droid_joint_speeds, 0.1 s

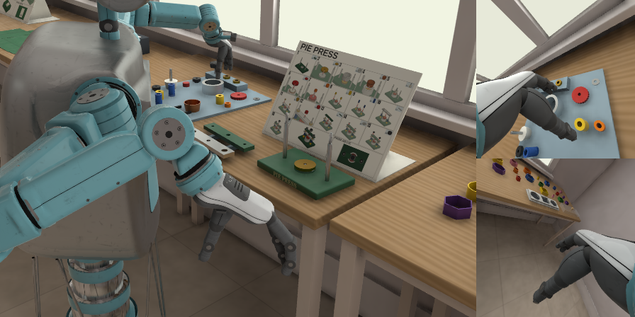R joints 114 128 -78 140 -95 81 -151, 270 -479 222, 0 0 -100, 96 -29 0, 96, tips 15 -12 123, 21 106 124, 4 106 125. L joints 72 96 -72 85 61 -62 63, 394 713 118, 0 -1 -100, -43 -90 1, 93, tips 15 7 124, 24 -101 126, 6 -101 125. Torso joints 283. Base. Camera 153 -1137 710, 14 89 -44, 99 -15 1

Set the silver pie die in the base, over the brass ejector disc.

[0.00, 0.00, 0.00, 0.00, 0.00, 0.00, 0.00, 0.00, 0.000, 0.000, 0.000, 0.000, 0.000, 0.000, 0.000, 0.000, 0.000, -0.13, -0.20, -0.08, -0.97, 0.29, 0.49, -0.51, 0.03, 0.000, 0.000, 0.000, 0.000, 0.000, 0.000, 0.000, 0.000, 0.000, 0.000, 0.000, 0.000, 0.00]
